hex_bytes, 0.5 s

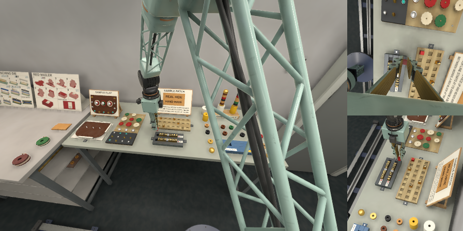R -122 575 567, -1 100 2, 11 -1 99, 16. Camera 660, 0 65 76, 100 0 0

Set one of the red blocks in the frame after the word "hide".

7C1745854800800800EC8
